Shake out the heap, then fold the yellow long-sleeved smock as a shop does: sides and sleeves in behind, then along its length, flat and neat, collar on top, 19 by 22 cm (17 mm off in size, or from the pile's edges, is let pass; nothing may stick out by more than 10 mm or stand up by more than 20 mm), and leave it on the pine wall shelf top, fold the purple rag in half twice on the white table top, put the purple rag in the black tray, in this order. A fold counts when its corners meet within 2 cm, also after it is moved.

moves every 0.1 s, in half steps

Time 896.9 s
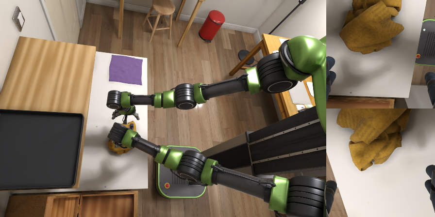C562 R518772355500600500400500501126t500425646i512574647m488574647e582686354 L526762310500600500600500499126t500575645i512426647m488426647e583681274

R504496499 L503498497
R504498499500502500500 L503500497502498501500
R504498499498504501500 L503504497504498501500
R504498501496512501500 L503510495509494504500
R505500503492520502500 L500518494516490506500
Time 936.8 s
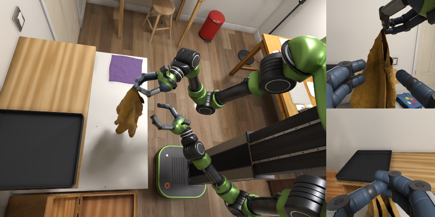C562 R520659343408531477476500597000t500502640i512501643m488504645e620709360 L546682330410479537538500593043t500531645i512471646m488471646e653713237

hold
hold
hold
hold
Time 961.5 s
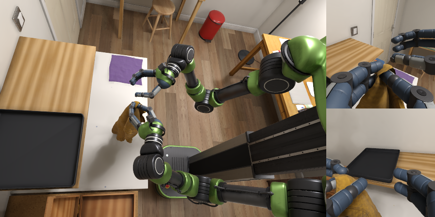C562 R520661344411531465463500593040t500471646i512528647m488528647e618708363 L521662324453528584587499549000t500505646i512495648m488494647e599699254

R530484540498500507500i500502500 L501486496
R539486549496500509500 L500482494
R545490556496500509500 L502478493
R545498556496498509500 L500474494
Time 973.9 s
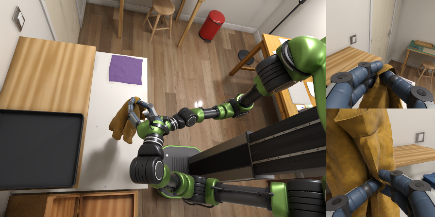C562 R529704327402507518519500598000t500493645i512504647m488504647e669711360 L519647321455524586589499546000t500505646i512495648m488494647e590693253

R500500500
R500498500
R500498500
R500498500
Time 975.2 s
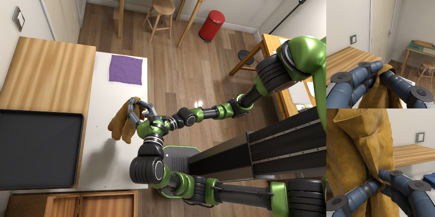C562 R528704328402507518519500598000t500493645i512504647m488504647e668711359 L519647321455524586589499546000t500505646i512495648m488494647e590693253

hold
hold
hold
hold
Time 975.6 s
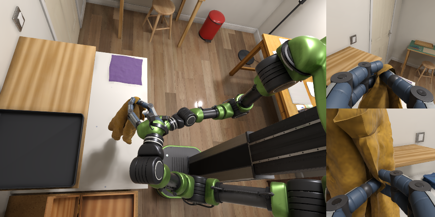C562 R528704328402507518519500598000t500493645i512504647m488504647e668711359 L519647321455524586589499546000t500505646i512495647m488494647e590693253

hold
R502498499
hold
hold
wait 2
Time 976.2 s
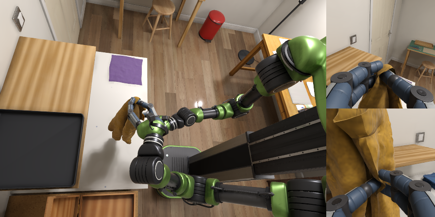C562 R528704328402507518519500598000t500493645i512504647m488504647e668711359 L519647321455524586589499546000t500505646i512495648m488494647e590693253

hold
hold
R502498499502500501500 L503500495499500502500
R502498501506498500500 L502502491497498505500
R502498506513496501500 L501506481493496512500
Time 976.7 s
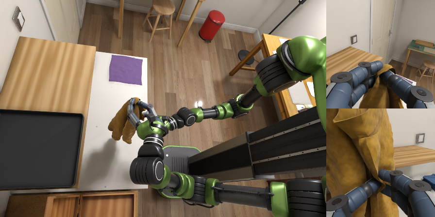C562 R528704328402507518518498598000t500493645i512504647m488504647e668711359 L519648321454524586588501547000t500505646i512495647m488494647e590693253

R501498510521492500500 L501510473490494517500
R499496513528490503500 L502514464486492525500
R498494515532488502500 L501518458483490528500
R498492515534488503500 L502522456481490530500
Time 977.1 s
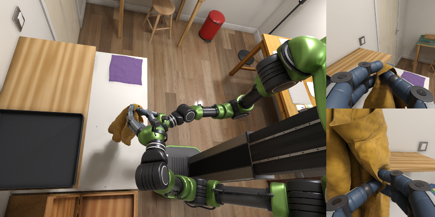C562 R527704330401504513512483598000t500493645i512504647m488504647e669711358 L518650315447524581585517550000t500505646i512495647m488494647e592695251

R498492515536486502500 L502522454481490530500
R498492515536486502500 L502522454482490532500
R498490515535486501500 L502522456482488532500
R497488513535488501500 L503524458482488532500
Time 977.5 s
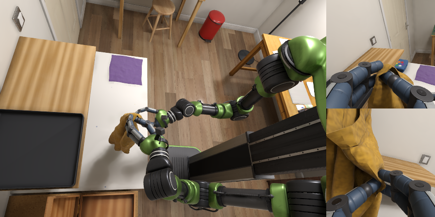C562 R527702332400500506505463593000t500493645i512504647m488504647e668711356 L518654307438522576577537552000t500505646i512495647m488494647e596698249

R497488511535488501500 L503524458481488530500
R499488511535488501500 L503524458481490530500
R498486509535488501500 L503524458482490532500
R498484507536486502500t500530481 L503524458482490532500
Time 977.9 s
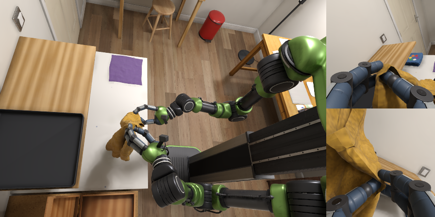C562 R526701334400499499499445584000t500493645i512504647m488504647e666711354 L518658300430518569565555552000t500505646i512495647m488494647e602702247

R498484507536486502500 L503524460482490532500
R499484504536486502500 L503524460481488528500
R499484502535488501500 L504526462478488525500
R499482502535488501500 L506524461475490523500
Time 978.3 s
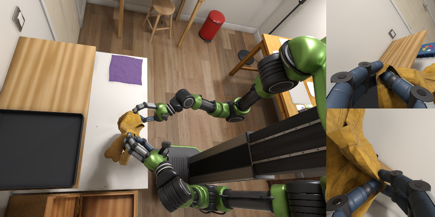C562 R525698334400499491494429570000t500493645i512504647m488504647e663712353 L518663293424514563552570548000t500505646i512495647m488494647e609705245

R499480502535488501500 L506526463472490520500
R499478502536488502500 L508524462470490519500
R498474501536486502500 L508526462469488517500
R498472501536486502500 L509524464469488517500
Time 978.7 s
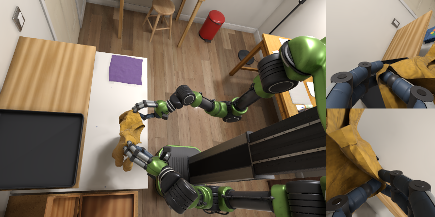C562 R525695334401501483490416554000t500493645i512504647m488504647e658713353 L518667287419515556541583538000t500505646i512495647m488494647e614707245

R498470501535486501500 L511526464469488517500
R499468498535488501500 L511526466469490517500
R499466498535488501500 L511528466469490517500
R499466496536488502500 L513526465469490517500
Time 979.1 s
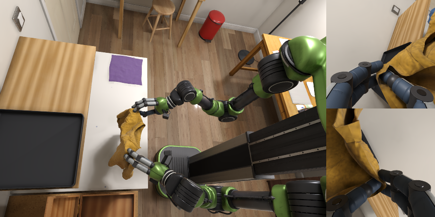C562 R524690334403505476487407535000t500493645i512504647m488504647e652713353 L519672281414516549531592525000t500505646i512496647m488494647e620709245

R499464496536486502500 L513528465469488517500
R498462494536486502500 L515526465469488517500
R500460494535488501500 L516528467471488516500
R500462494534488501500 L514526469473490516500
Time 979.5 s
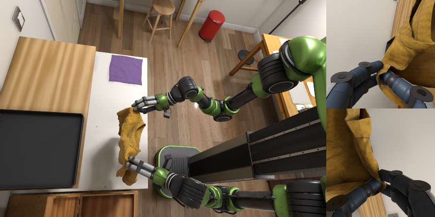C562 R524684333405509470486402514000t500493645i512504647m488504647e644713353 L521677275410515540521597510000t500505646i512496647m488494647e628711245

R500466494529490500500 L513522473475492515500
R500474494521492502500 L511516480480494512500
R501480496515494502500 L509512487486494508500
L506506492
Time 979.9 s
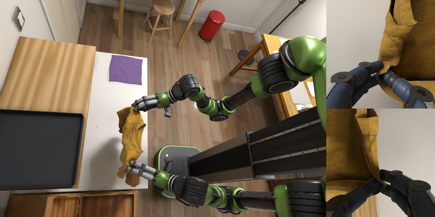C562 R523680332406512467487401501000t500493645i512504647m488504647e638713353 L523680272407514535515599501000t500505646i512496647m488494647e635712244

hold
hold
hold
hold
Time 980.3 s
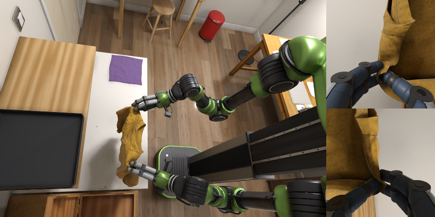C562 R523680332406513467487401500000t500493645i512504647m488504647e637713353 L523680272407513535514599500000t500505646i512496647m488494647e636713244

hold
L502498501
hold
hold
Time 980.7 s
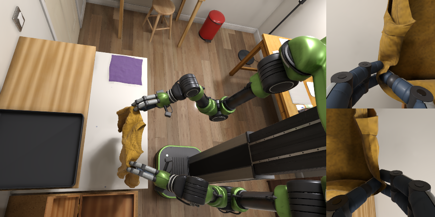C562 R523680332406512467487401500000t500493645i512504647m488504647e638713353 L523680272407513535514599500000t500505646i512496647m488494647e636713244

hold
hold
hold
hold
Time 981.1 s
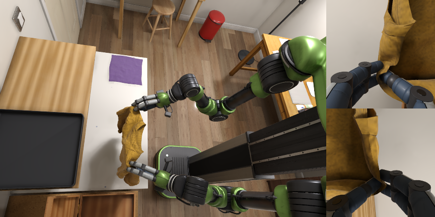C562 R523680332406512467487401500000t500493645i512504647m488504647e638713353 L523680272407513535514599500000t500505646i512496647m488494647e636713244

hold
hold
hold
hold
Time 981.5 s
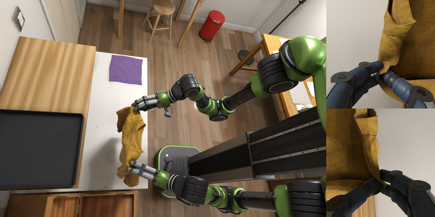C562 R523680332406512467487401500000t500493645i512504647m488504647e638713353 L523680272407513535514599500000t500505646i512496647m488494647e636713244

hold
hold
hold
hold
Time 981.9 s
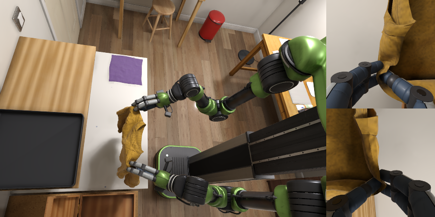C562 R523680332406512467487401500000t500493645i512504647m488504647e638713353 L523680272407513535514599500000t500505646i512496647m488494647e636713244

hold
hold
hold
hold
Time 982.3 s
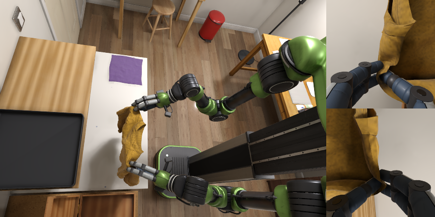C562 R523680332406512467487401500000t500493645i512504647m488504647e638713353 L523680272407513535514599500000t500505646i512496647m488494647e636713244

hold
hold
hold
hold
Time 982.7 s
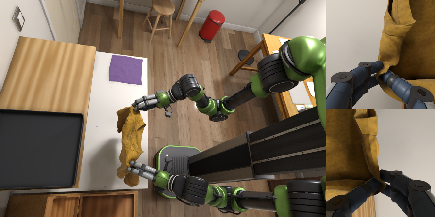C562 R523680332406512467487401500000t500493645i512504647m488504647e638713353 L523680272407513535514599500000t500505646i512496647m488494647e636713244

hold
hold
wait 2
B500498500
B501491501
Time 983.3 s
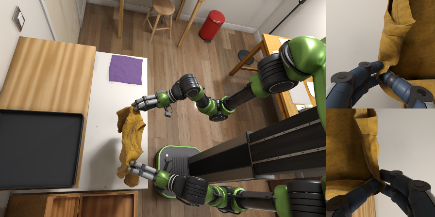C562 R523680332406512467487401500000t500493645i512504647m488504647e638713353 L523680272407513535514599500000t500505646i512496647m488494647e636713244

B502479503
B504466504
L500498516 B505455505
B506447506
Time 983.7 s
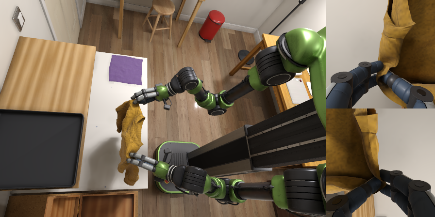C562 R522679343407513466487401500000t500493645i512504647m488504647e636713366 L522680283407513534514599500000t500505646i512496647m488494647e635713258

B506443506
B506444506
B506449506
B505456505
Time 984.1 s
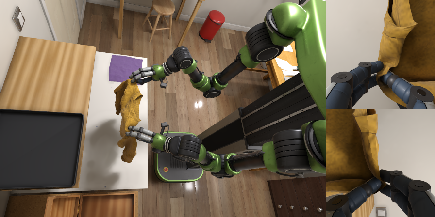C562 R518680367407512464487401501000t500493645i512504647m488504647e632713390 L519680307406514532514599500000t500505646i512496647m488494647e633713281

B503465504
B502477503
B501490501
hold
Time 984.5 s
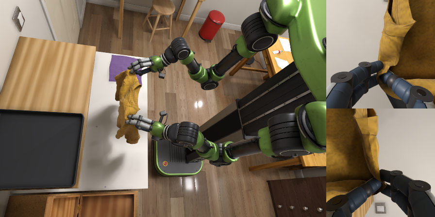C562 R516680377408512463487401500000t500493645i512504647m488504647e630713401 L518680317406514531514599500000t500505646i512496647m488494647e632713292

hold
hold
hold
hold
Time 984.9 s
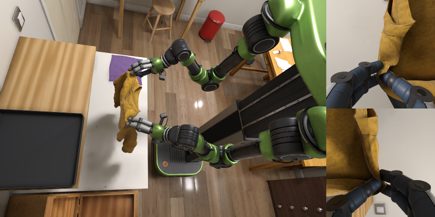C562 R517679374408513464487401500000t500493645i512504647m488504647e630713400 L518680314406513531514599501000t500505646i512496647m488494647e632713292

hold
hold
hold
hold
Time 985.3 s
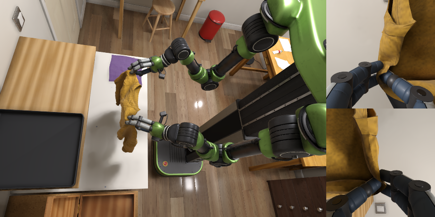C562 R517680376408512464487401500000t500493645i512504647m488504647e630713401 L518680316406513531514599500000t500505646i512496647m488494647e632713292

hold
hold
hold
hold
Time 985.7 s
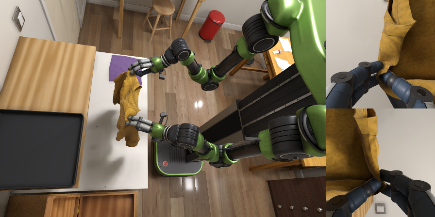C562 R517680375408512464487401500000t500493645i512504647m488504647e630713401 L518680315406513531514599500000t500505646i512496647m488494647e632713292

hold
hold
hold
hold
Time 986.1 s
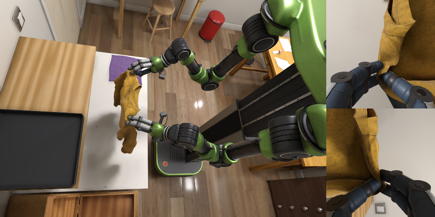C562 R517680375408512464487401500000t500493645i512504647m488504647e630713401 L518680315406513531514599500000t500505646i512496647m488494647e632713292

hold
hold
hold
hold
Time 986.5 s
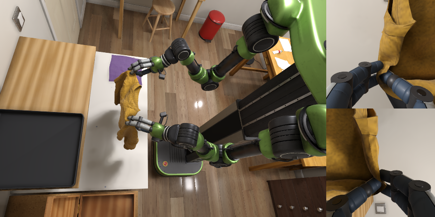C562 R517680375408512464487401500000t500493645i512504647m488504647e630713401 L518680315406513531514599500000t500505646i512496647m488494647e632713292

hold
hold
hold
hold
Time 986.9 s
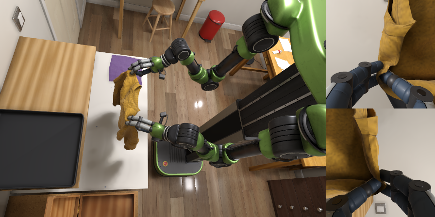C562 R517680375408512464487401500000t500493645i512504647m488504647e630713401 L518680315406513531514599500000t500505646i512496647m488494647e632713292

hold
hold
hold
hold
